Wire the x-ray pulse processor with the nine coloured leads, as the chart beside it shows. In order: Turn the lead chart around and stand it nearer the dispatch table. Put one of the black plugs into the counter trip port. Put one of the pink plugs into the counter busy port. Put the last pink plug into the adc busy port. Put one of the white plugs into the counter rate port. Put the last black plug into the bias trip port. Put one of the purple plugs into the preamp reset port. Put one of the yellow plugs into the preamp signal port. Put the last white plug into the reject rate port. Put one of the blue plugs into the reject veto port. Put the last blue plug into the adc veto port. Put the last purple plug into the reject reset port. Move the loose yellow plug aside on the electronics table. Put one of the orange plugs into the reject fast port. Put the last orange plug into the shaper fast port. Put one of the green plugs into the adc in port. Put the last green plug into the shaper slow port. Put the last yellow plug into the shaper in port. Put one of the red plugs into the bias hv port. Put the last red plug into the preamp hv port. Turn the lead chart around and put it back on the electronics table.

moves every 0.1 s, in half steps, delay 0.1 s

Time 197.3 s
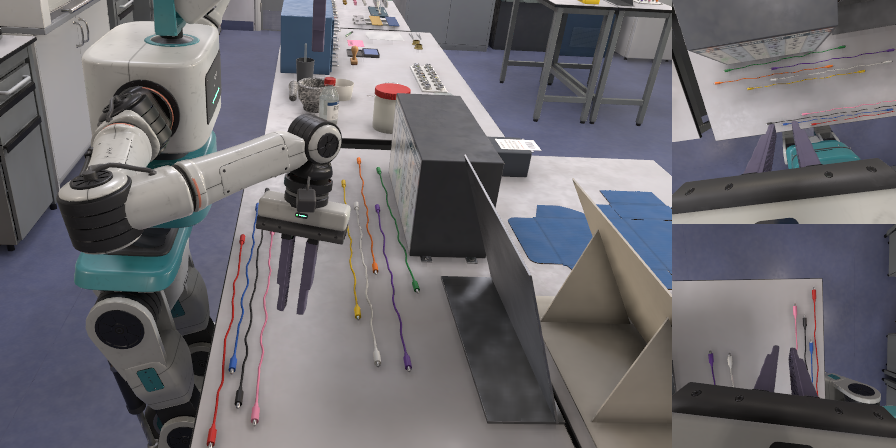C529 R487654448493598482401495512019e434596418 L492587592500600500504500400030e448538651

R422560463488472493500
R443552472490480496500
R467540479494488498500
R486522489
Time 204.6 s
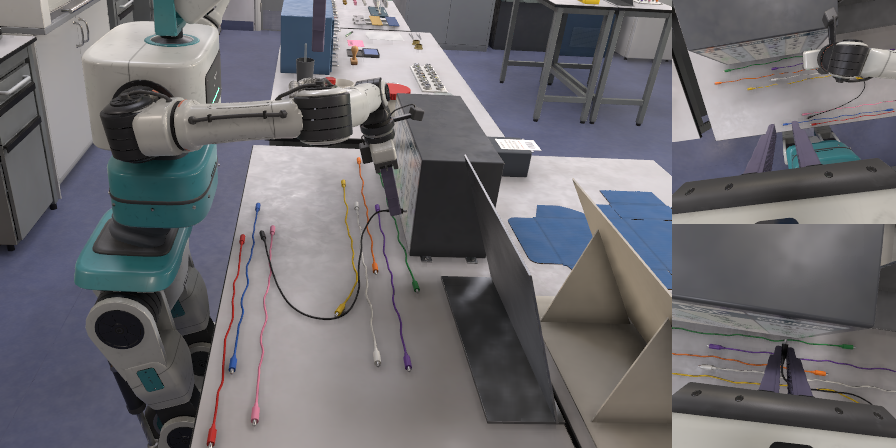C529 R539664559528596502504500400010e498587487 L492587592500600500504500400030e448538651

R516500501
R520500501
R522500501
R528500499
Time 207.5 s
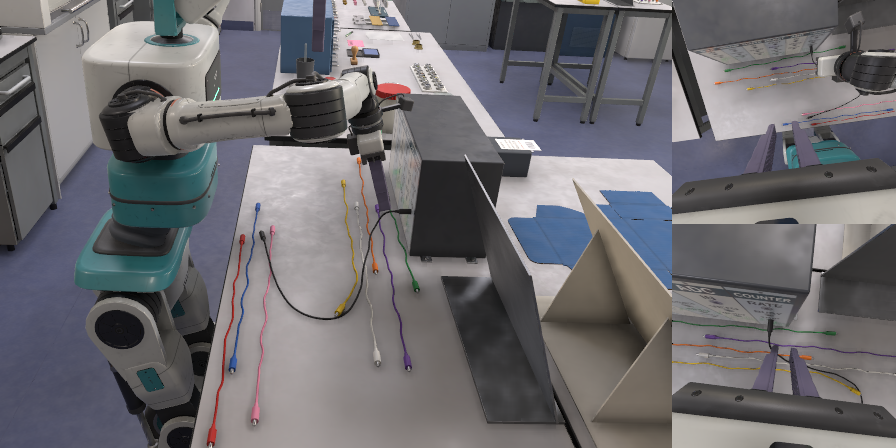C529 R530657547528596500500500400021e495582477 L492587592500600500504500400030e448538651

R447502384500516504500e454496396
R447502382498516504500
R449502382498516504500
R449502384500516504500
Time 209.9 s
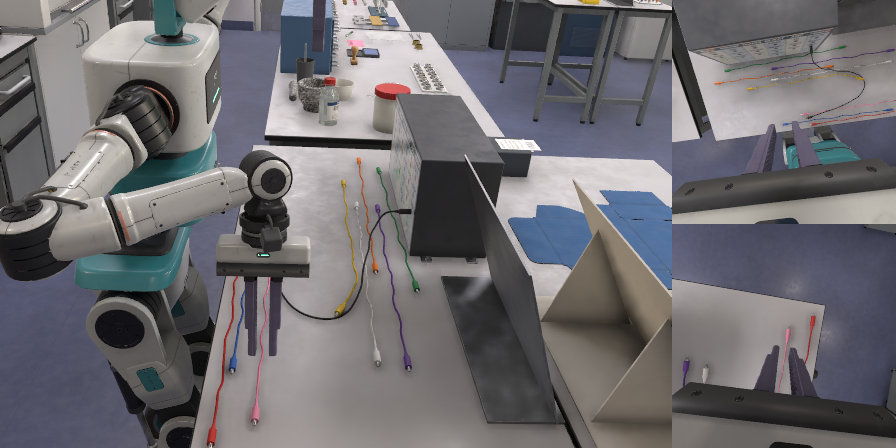C529 R479663433501598480400500496018e411607418 L492587592500600500504500400030e448538651

R495530488498500500500
hold
hold
hold
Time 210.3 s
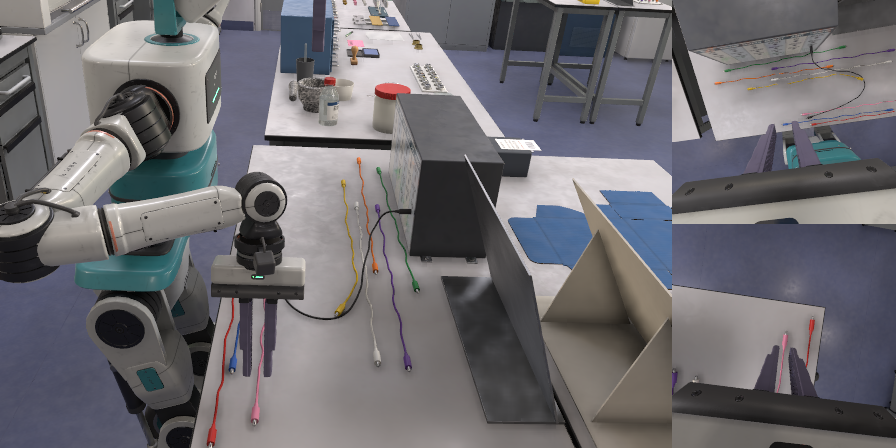C529 R478668430501598479400500496018e407609419 L492587592500600500504500400030e448538651

hold
R500524492
R499548486500498500500
R497562482500496500500
R497562482500496500500e488504501
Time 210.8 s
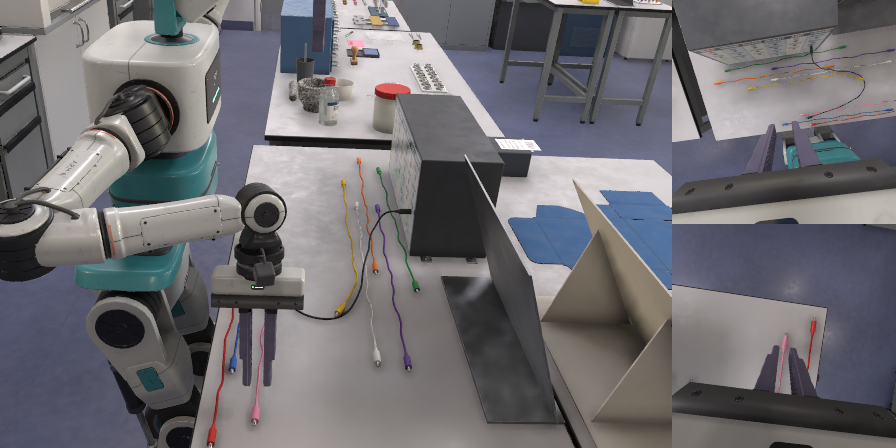C529 R478673429501598479400500496018e407608419 L492587592500600500504500400030e448538651

R499552488e494510502
R500536492e494504500
R500518496e500498500
Re500500500
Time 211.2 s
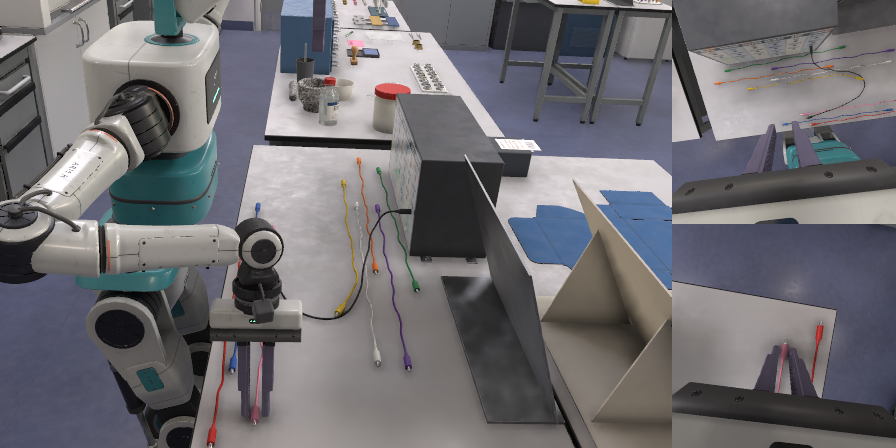C529 R478685426501598479400500494018e406609419 L492587592500600500504500400030e448538651

R500502500
R500502500502500500482
hold
R500502500500500500500
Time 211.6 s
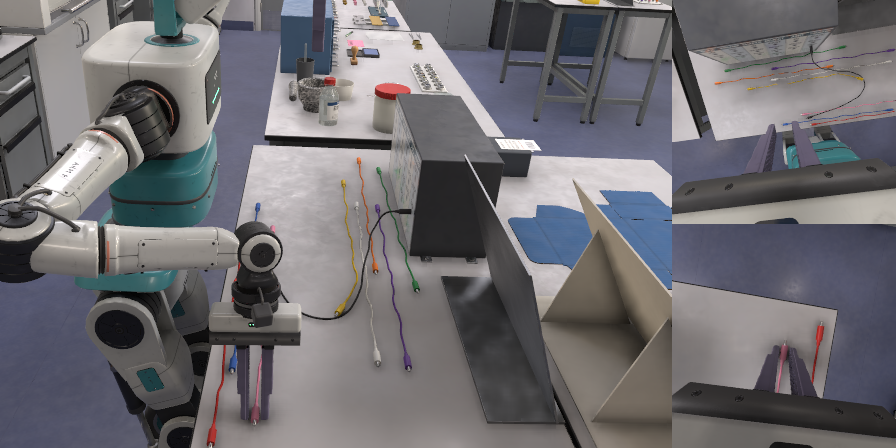C529 R478685426501598479400500494018e406609419 L492587592500600500504500400030e448538651

hold
hold
hold
R500472508500498500500
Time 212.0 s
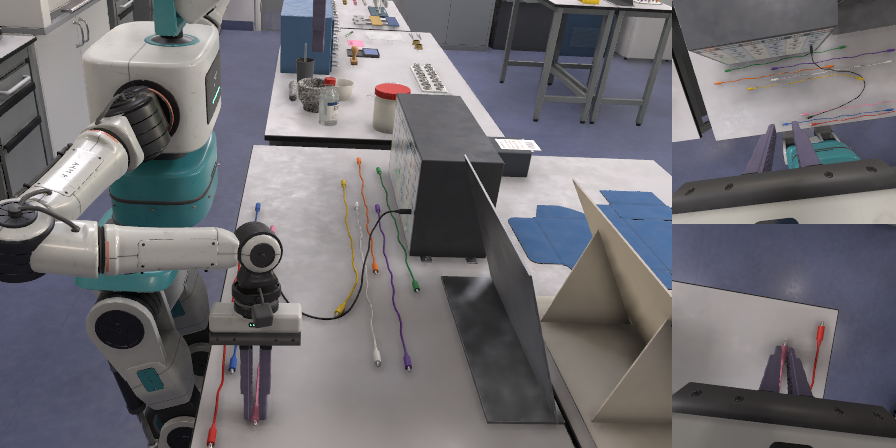C529 R478685426501598479400500494011e406609419 L492587592500600500504500400030e448538651

R503442520500496500500
R514424545500484500500
R527418565500472502500
R535418578500466502500
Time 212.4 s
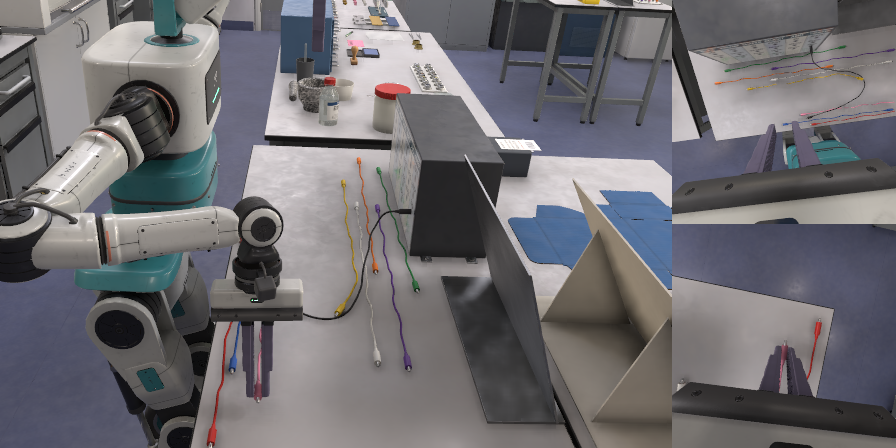C529 R479675431503598479401501488011e407608419 L491587592500600500504500400030e448538650

R538424586500464500500
R542442596500462500500
R546462602500462502500
R549478608502464500500
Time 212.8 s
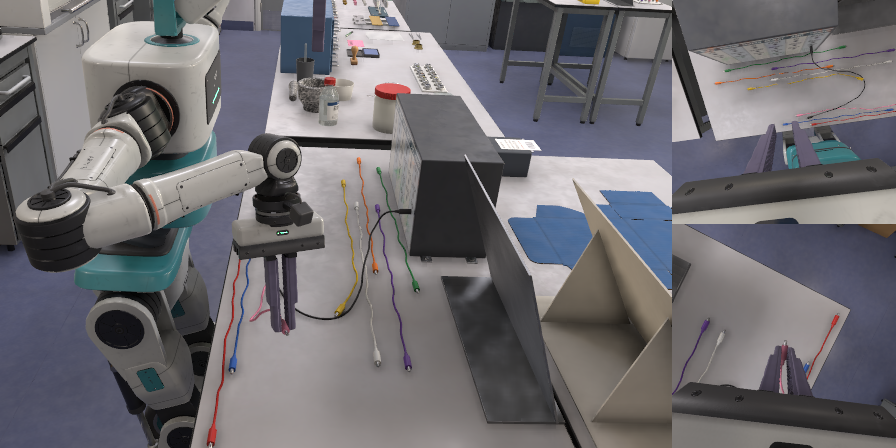C529 R488658450508598480408500461011e423602417 L492587592500600500504500400030e448538650

R551490610502464500500e609444525
R549496612502464500500
R551494612502464500500
R551496612502464500500
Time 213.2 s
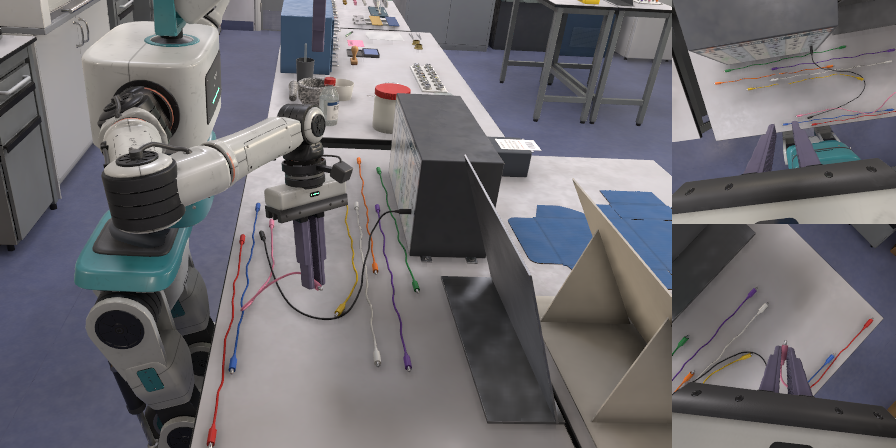C529 R499655474513598483422499437010e449589423 L492587592500600500504500400030e448538650

R551496612502464498500
R553494612504464498500
R553494612502464498500e579474577
R553496612502464498500e572478585
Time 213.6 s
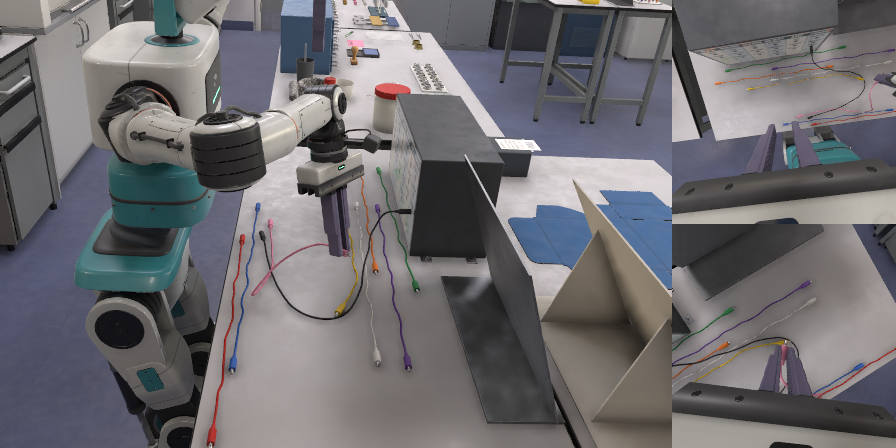C529 R510654499516598487442499418010e471582438 L492587592500600500504500400030e448538650

R553496612502464498500e563486583
R553494612502464500500
R553494612502464498500
R555494612502462498500
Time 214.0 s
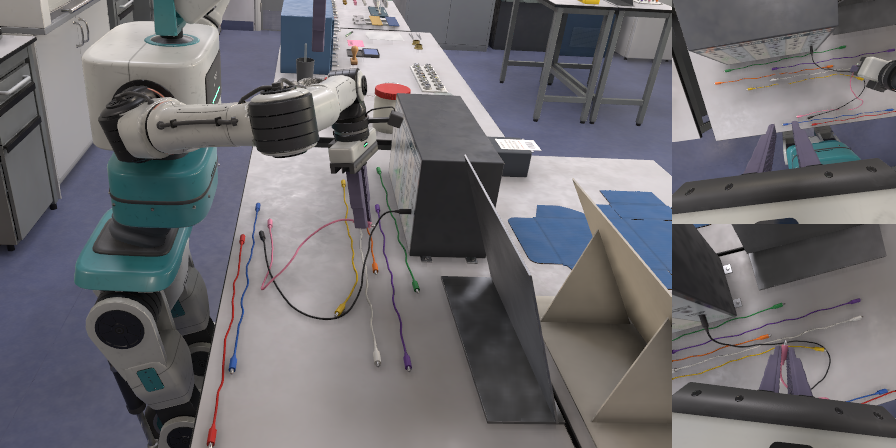C529 R521653524519598492467499406010e486578458 L492587592500600500504500400030e448538650

R555494612502464498500
R554498604502468498500
R550502590502470498500
R545512564502478496500
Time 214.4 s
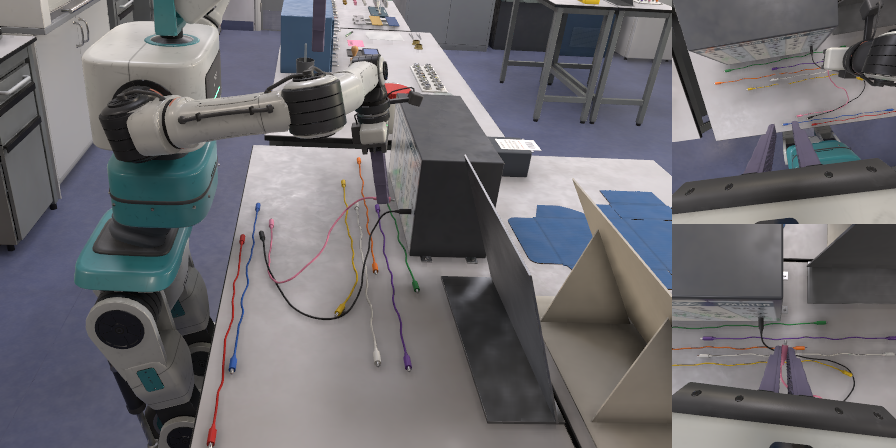C529 R531652549519598498493499400010e495580479 L492587592500600500504500400030e448538650

R536520538502488496500
R523514515502494498500
hold
hold
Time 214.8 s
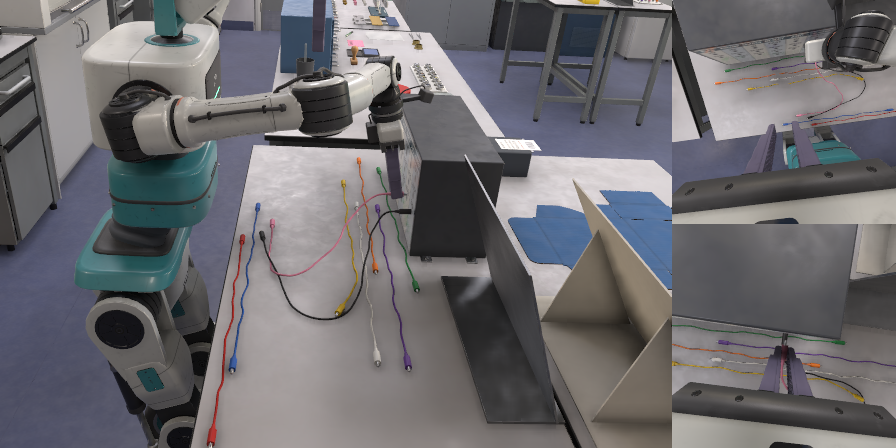C529 R538655559520598501505500400010e497583488 L492587592500600500504500400030e448538651

hold
R508502498
R514502499
R516502501
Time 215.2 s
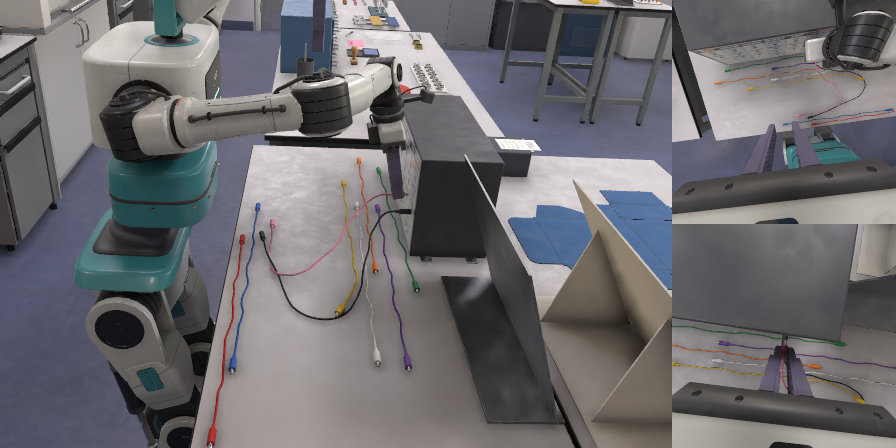C529 R539655559521598501505500400010e497584488 L492587592500600500504500400030e448538651

R518500501
R522500501
R526500499
R528500499
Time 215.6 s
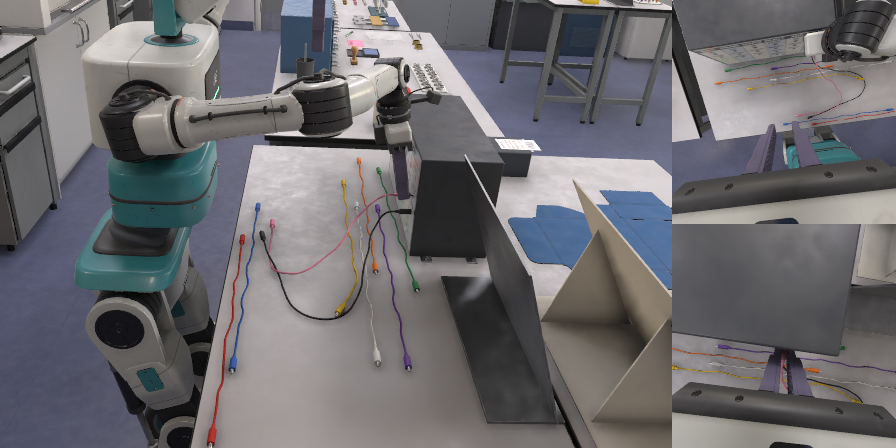C529 R542655559519598501505500400010e497585490 L491587592500600500504500400030e448538651

R528500499
R514500499
R506500498
R500500498
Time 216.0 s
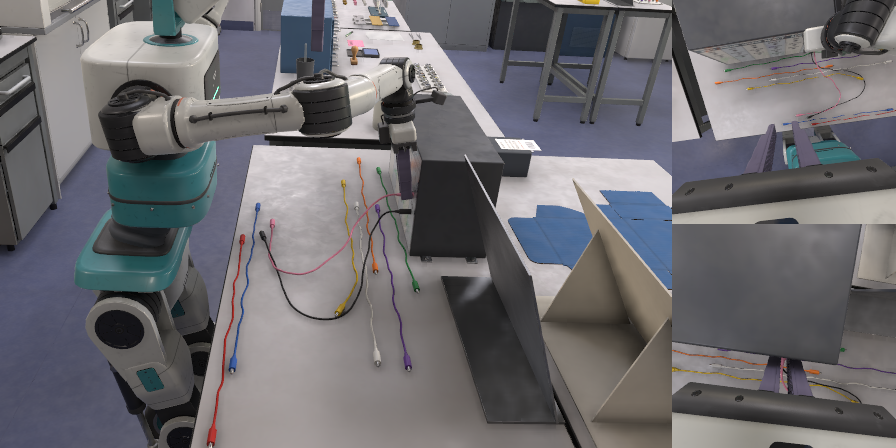C529 R543655559519598501505500400010e498585491 L491587592500600500504500400030e448538651

R494500498
hold
hold
hold
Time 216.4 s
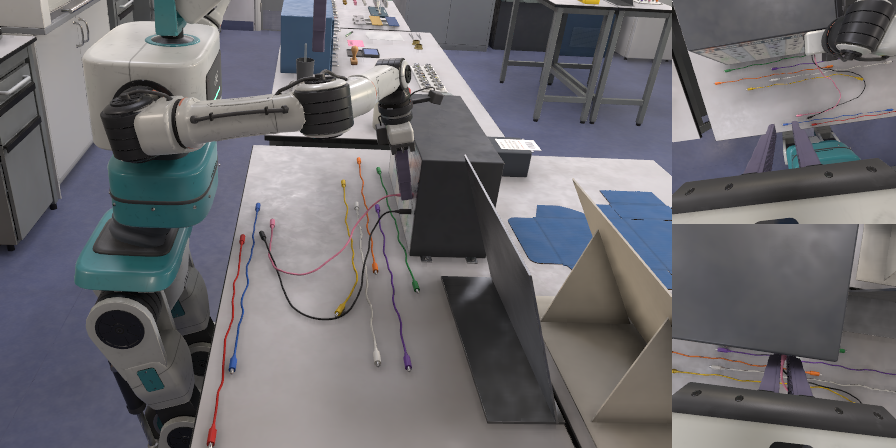C529 R543655559521598502505501400010e497584490 L492587592500600500504500400030e448538651

R494498498498500502510
hold
hold
hold
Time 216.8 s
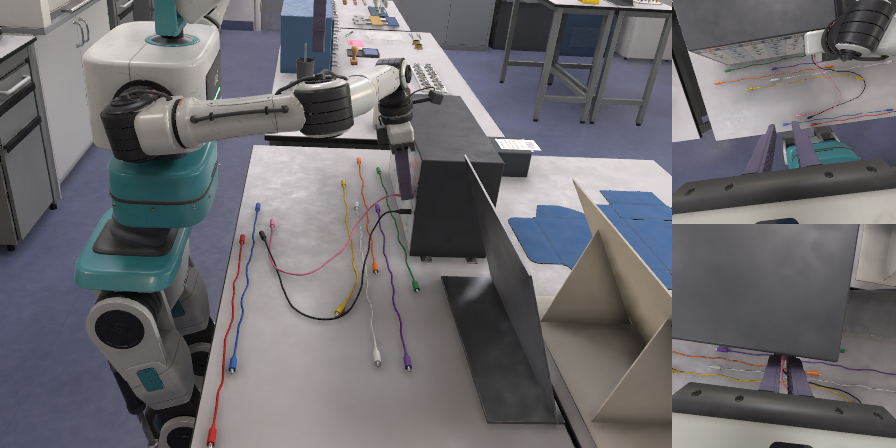C529 R543655559521598501505500400010e497584490 L492587592500600500504500400030e448538651

hold
hold
hold
hold
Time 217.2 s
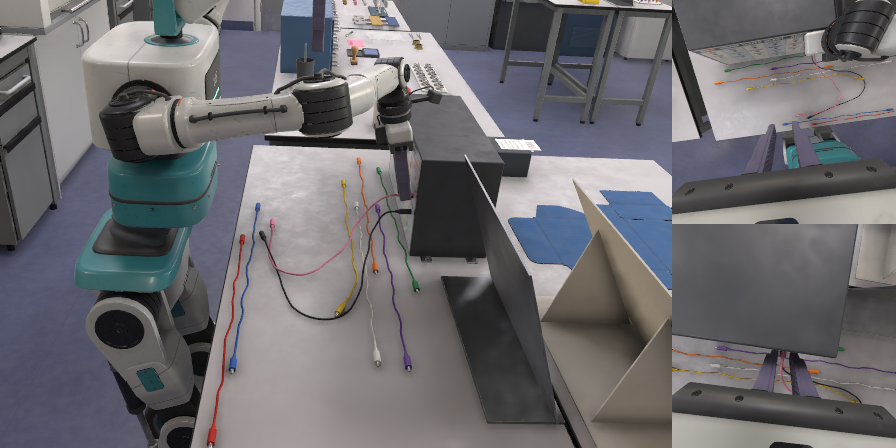C529 R542655559521598501505500400020e497584490 L491587592500600500504500400030e448538651

hold
R490476500500498498500e496482496
R476454501500492498500e491468484
R446458502500474500500e489472468
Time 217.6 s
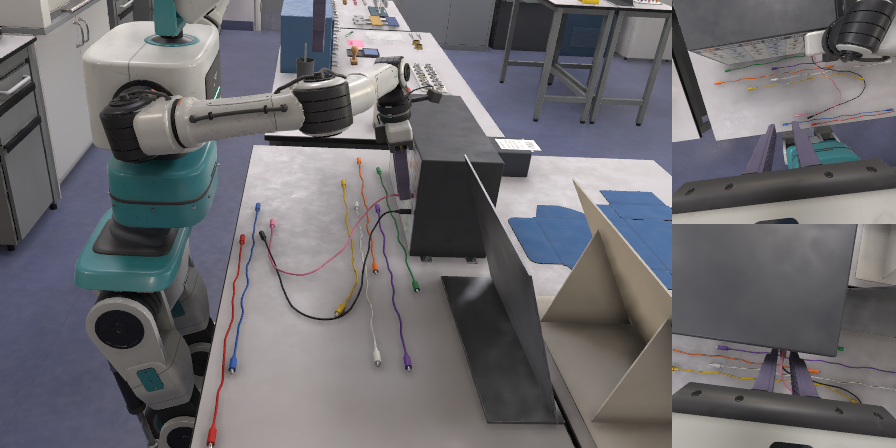C529 R542653559521598501506500400020e497583489 L492587592500600500504500400030e448538651

R418478504500456500500e490482458
R406492508500448498500
R401498514500446498500
R399500516500446500500
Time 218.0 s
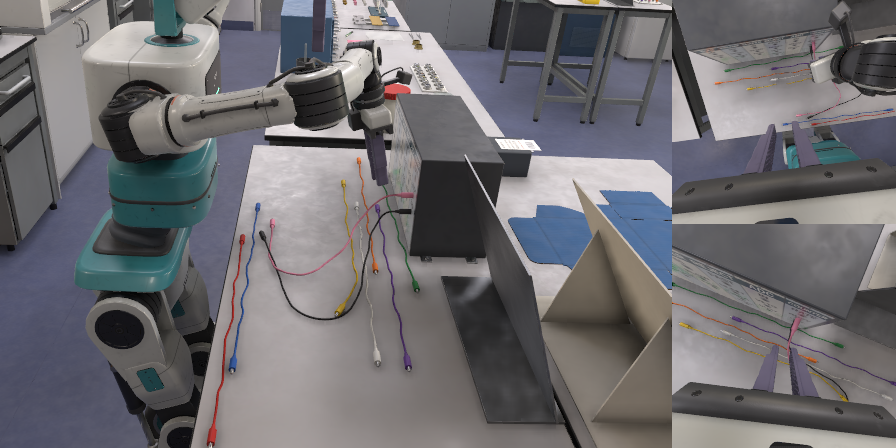C529 R526647560522597507534500406020e495578481 L492587592500600500504500400030e448538651

R399502516502446500500
R399502516502446500500
R399504514500446500500
R401510516502444502500e500504498
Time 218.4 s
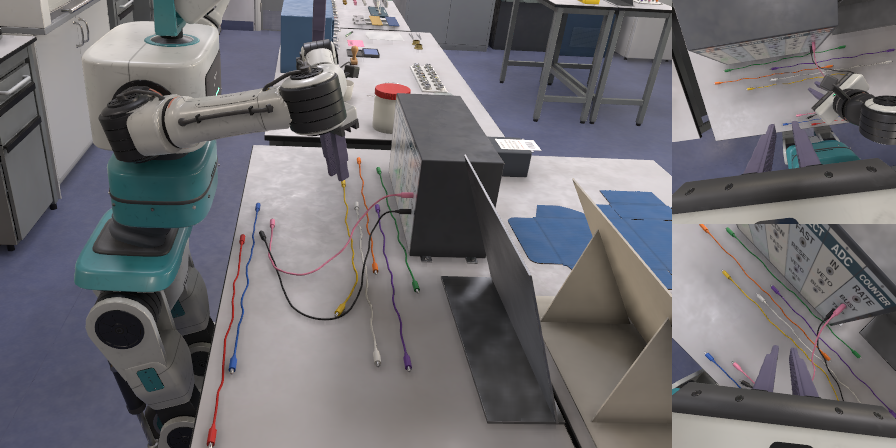C529 R504647563519597517569499427020e494578477 L492587592500600500504500400030e448538651

R407522514502444502500
R417540510502446500500
R423558511502446500500
R430564509502448502500
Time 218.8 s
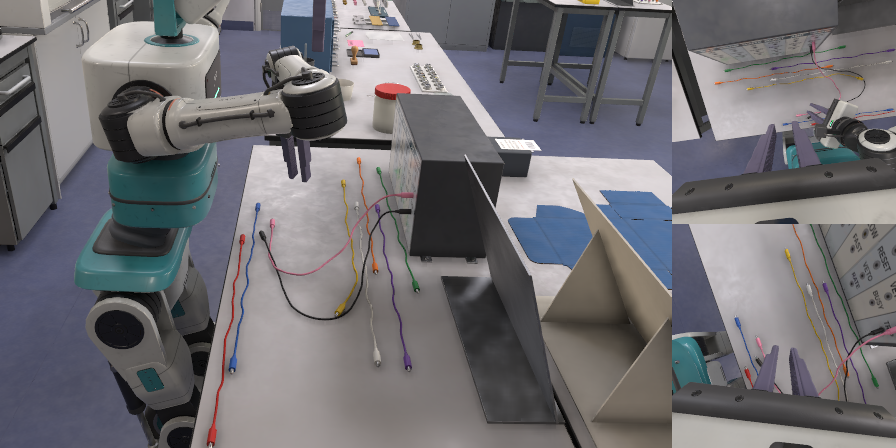C529 R484652566511597524592499462020e495581477 L492587592500600500504500400030e448538651

R440562507502454502500
R462554508502470500500
R480544509502486500500
R492524506
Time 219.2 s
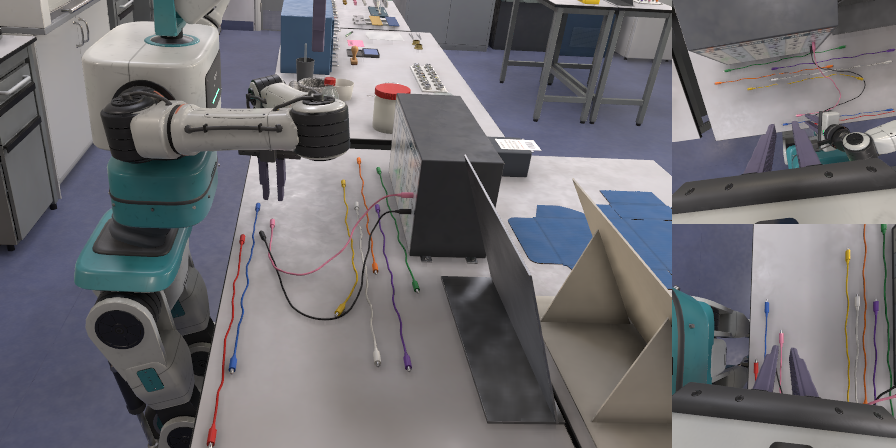C529 R471665568502596527600500494020e497590480 L492587592500600500504500400030e448538651

hold
R502500500500500500500
hold
hold
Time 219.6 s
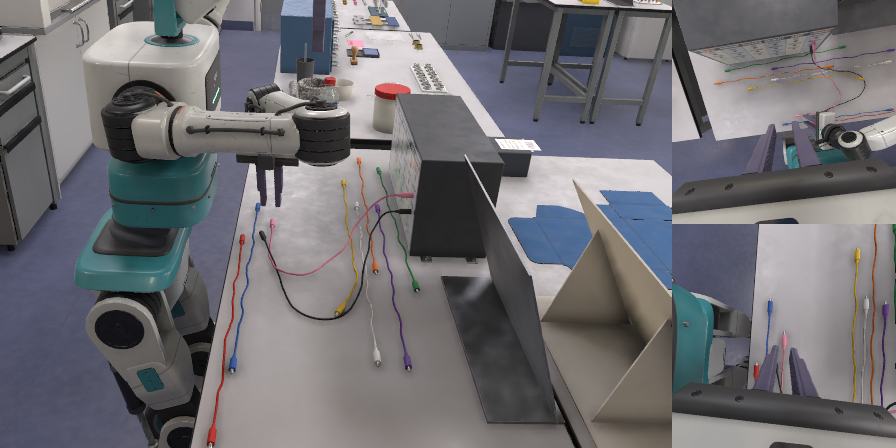C529 R470668569501596528600500496020e497592481 L492587592500600500504500400030e448538651

R502524508500498500500
R501548516
R499560520
R501560520500498500500
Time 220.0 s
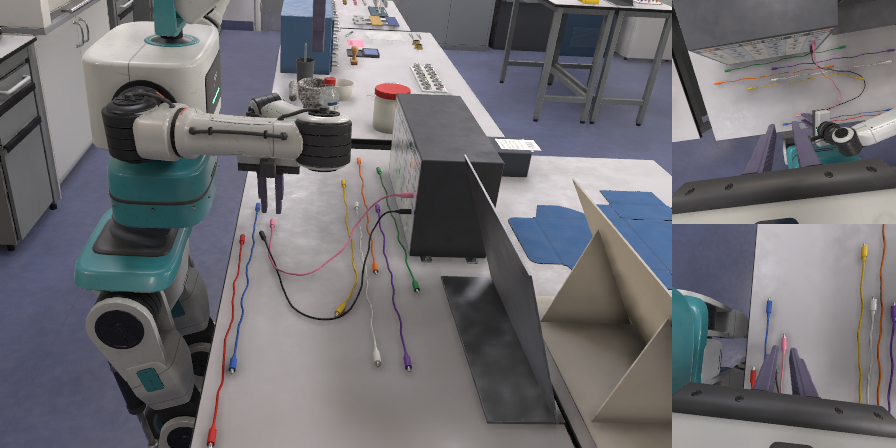C529 R470675571501596528600500497020e498596483 L492587592500600500504500400030e448538651

R501550516
R502536510
R500518504
hold
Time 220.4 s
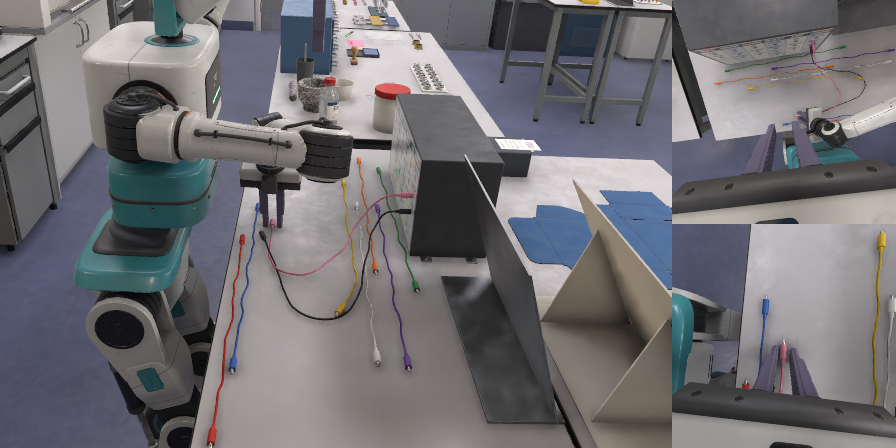C529 R470685574500596527600500498020e499603488 L492587592500600500504500400030e448538650

hold
R500502500500500500480
hold
hold
hold
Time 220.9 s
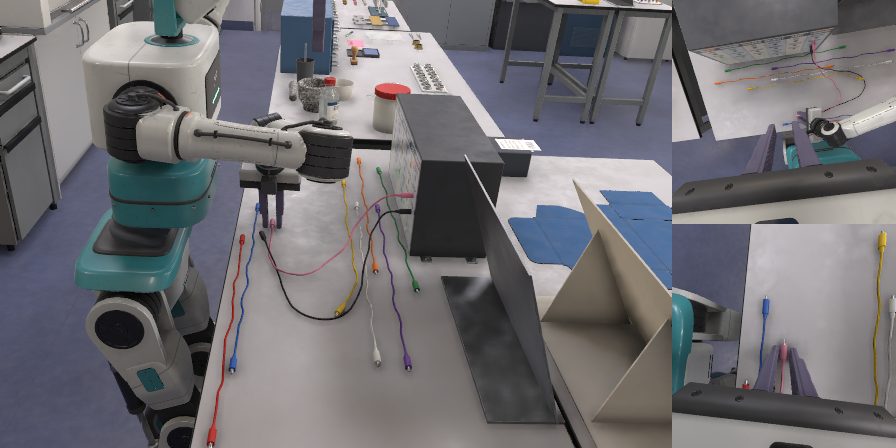C529 R470685574500596527600500498011e499603488 L492587592500600500504500400030e448538651

hold
hold
hold
hold
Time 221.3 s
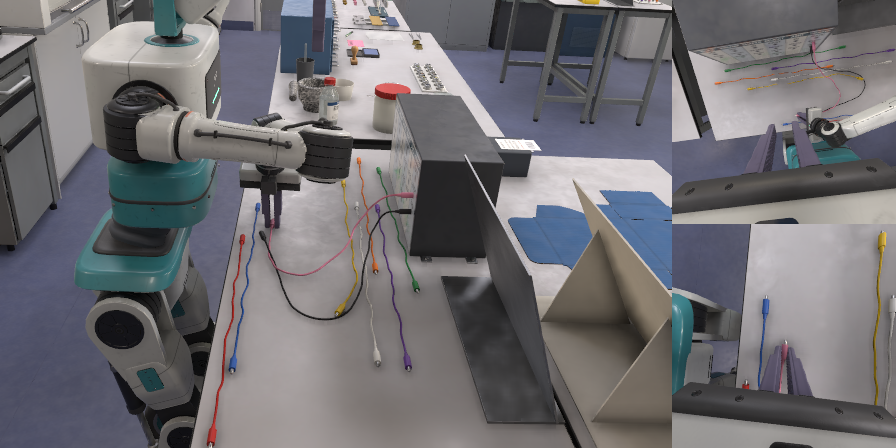C529 R470685574501596527600500498010e499603488 L492587592500600500504500400030e448538651

R502474494500502500500e500478492 L517512521500490498500
R509442488500506500500e499454482 L538526546500480494500
R532420491500524500500 L553538564500470490500
R556410498500544500500 L563546577503464488500
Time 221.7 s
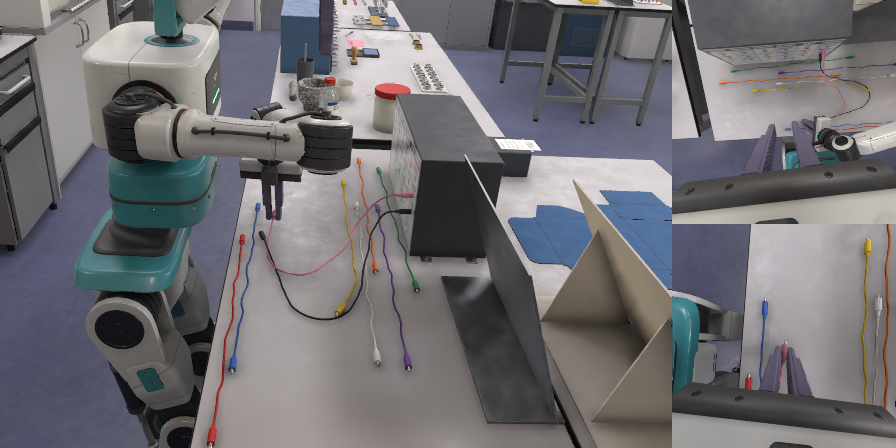C529 R472677572502596528600500493010e499598486 L497591599503600500515500401030e448540653

R570406505500552500500 L567548579505464488500e510534538
R574406505498554500500 L563544575504466490500e513534533
R580412505498556500500 L549536560504474492500
R586424506500556500500 L534524541504482492500
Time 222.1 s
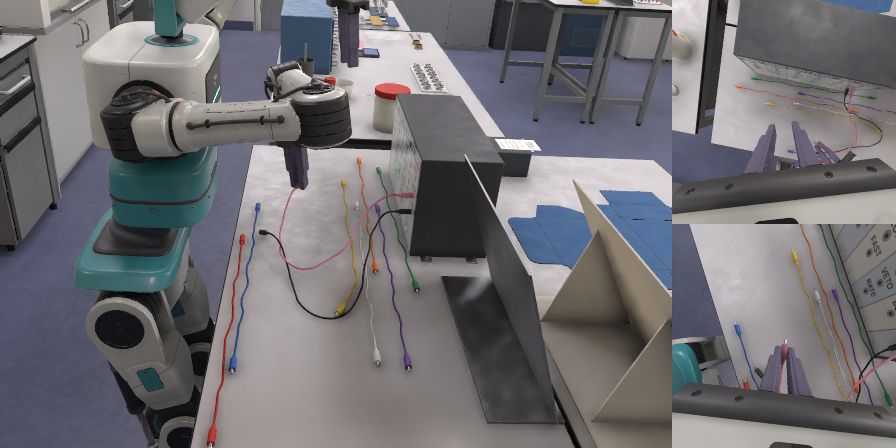C529 R488656573512596524589500455010e497586483 L511601615510599504540500409030e449547661

R598450506500556498500 L517512521502490494500
R612476509500556498500
R620492509500556498500 L502500500
R620500507500556498500
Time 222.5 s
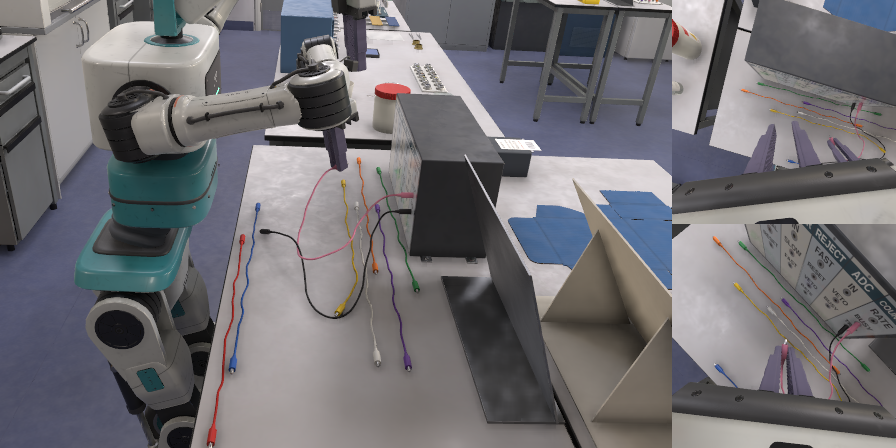C529 R510646575521596517562500422010e496580487 L514604619513599506546500411030e449549663

R612510505502556498500
R600524504500556496500
R568554505500552496500
R534578503500546496500
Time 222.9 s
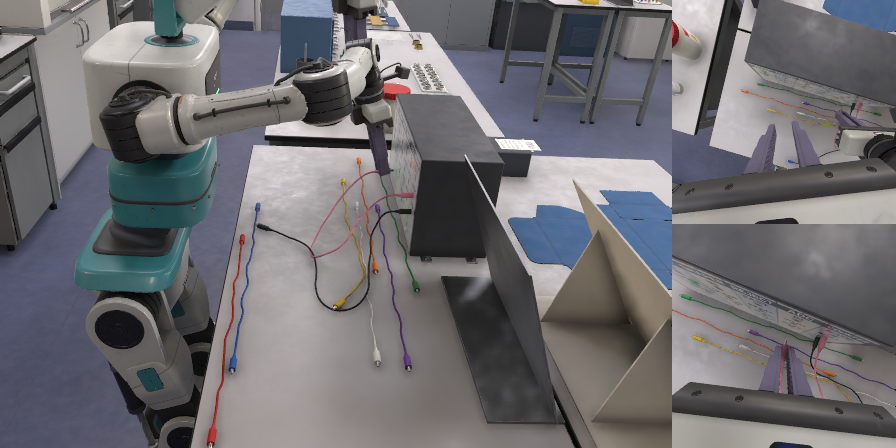C529 R533650576526596506523500403010e497582497 L514603619513599506546500411030e450548663

R520574501500530496500
R518554501500512498500
R512528501
R504510500500500500500
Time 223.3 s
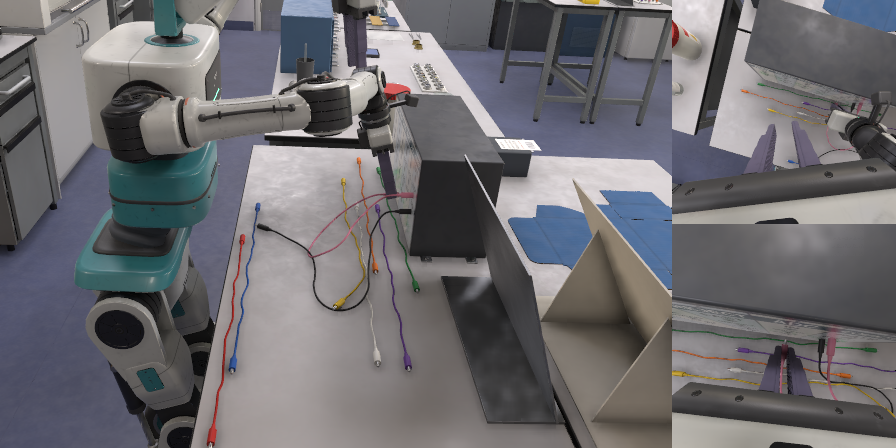C529 R538664576527596501504500400010e498589504 L514603619513599506546500411030e449548663

hold
hold
R504500502
R512500503
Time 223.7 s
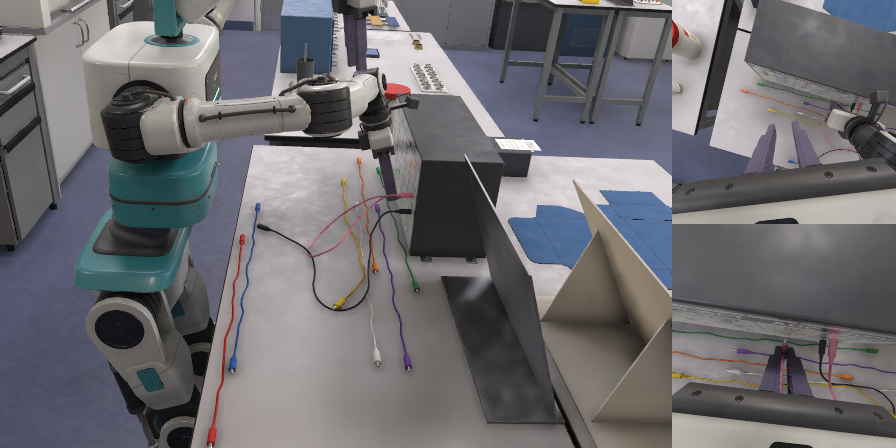C529 R538665576528596501504500400010e498590504 L514603619513599506546500411030e449548663

R516502503
R518502501
R522500501
R528500501
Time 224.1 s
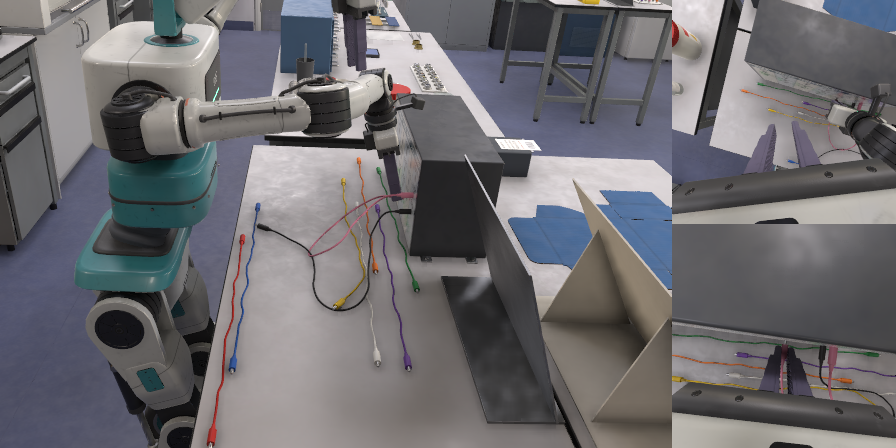C529 R541665576526596501504500400010e498591505 L514603619513599506546500411030e449548663

R528500501
R528500501502500494500
R514500501
R508500500
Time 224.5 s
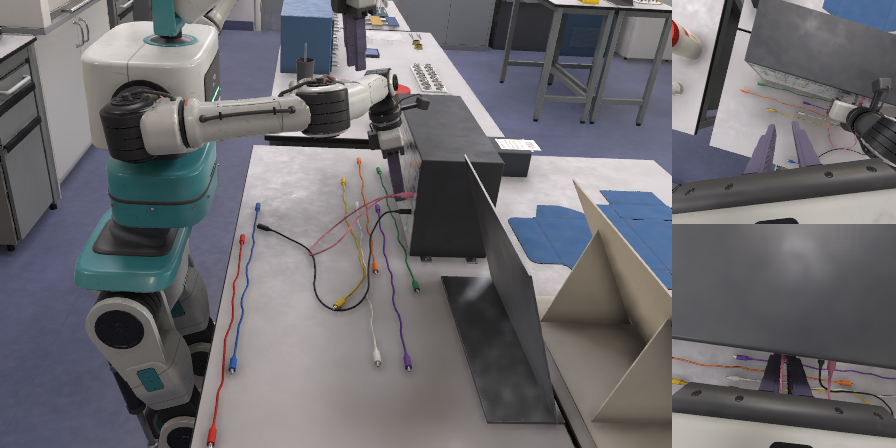C529 R542665576526597501504499400010e498591507 L514603619513599506546500411030e449548663

R502498500
R496498500
R494498500
hold
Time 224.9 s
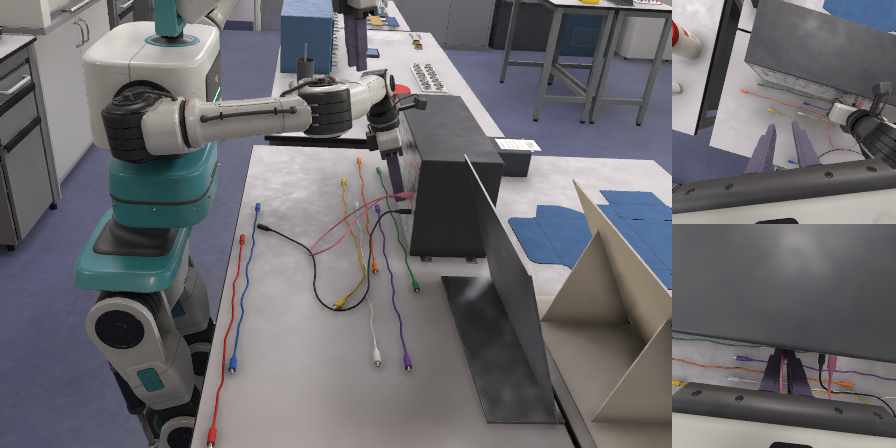C529 R542665576528596501504500400010e498591505 L515604619513599506546500411030e450548663

hold
R496498500500500502510
hold
hold
hold
